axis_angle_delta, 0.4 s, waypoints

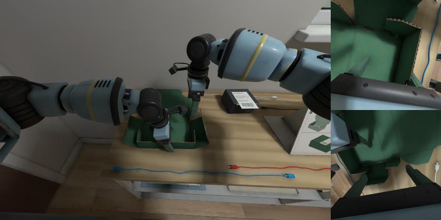R 571 -92 113, -12 -1 -99, 99 -3 -12, 108. L 461 -10 17, 0 -33 -94, -100 -2 1, 88. Base. Camera 219 4 454, 67 3 -74, 4 -100 0

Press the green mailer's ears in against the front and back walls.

right position: 1.8 0.0 -6.3; rotation: -0.04 0.97 -0.24 4.1
left position: 0.1 0.0 -1.3; rotation: 0.11 0.99 -0.07 2.2; gripper: 8.8
base: 0.0 0.0 0.0
